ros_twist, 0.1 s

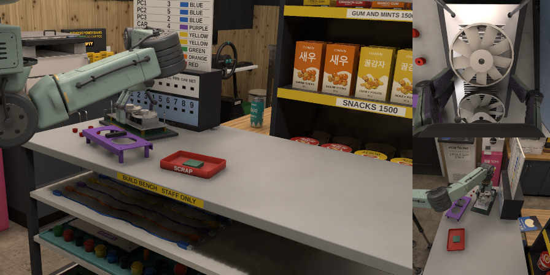R 735 248 42, 0 1 -100, 99 -12 0, 100. Base. Camera -123 -876 400, 69 66 -29, 70 -72 4

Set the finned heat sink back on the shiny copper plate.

twist: {linear: {x: -0.003, y: -0.001, z: -0.027}, angular: {x: 0.00, y: 0.00, z: 0.00}}
gripper: {position: 0.112}
cmd_vel: {linear: {x: 0.000, y: 0.000}, angular: {z: 0.00}}
